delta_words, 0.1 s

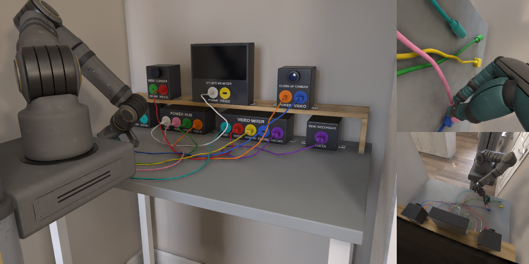R -282 335 1016, 3 73 68, -100 4 0, 0, tips 12 29 106, 14 43 106, 5 37 57. Base. Camera 363, -1 28 96, 100 3 0

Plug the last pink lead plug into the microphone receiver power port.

R up 9 near 1t501511497i501496498m500500500 B500500500
